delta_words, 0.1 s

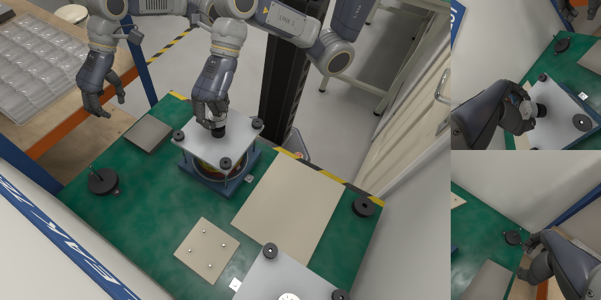R -296 518 472, 7 100 -5, -57 0 -82, 37, tips 15 21 124, 24 73 125, 6 73 125, -10 40 66, -22 39 60. L -29 484 408, 19 97 -14, 64 -1 77, 36, tips 14 -20 124, 24 -71 125, 6 -72 125, -10 -43 56, -22 -42 50. Base. Camera 691, -1 84 54, 100 2 0

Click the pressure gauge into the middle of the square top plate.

R right 0 open 1t500500500i500500500m500500500r500500500l500500500 L right 3 down 2 near 1 tipaway 0 close 15t502482497i499509498m500508498r500500500l500500500 B500500500
